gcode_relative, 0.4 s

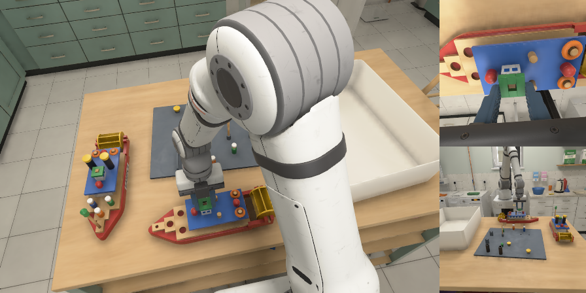R 382 165 124, -20 -1 -98, 1 -100 0, 33. Base. Camera 49 156 796, 60 -8 -79, -18 -98 -5

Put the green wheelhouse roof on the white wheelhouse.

G91 G1 X-0.9 Y0.4 Z-4.7 A0.0 B0.0 C0.0 S20.1
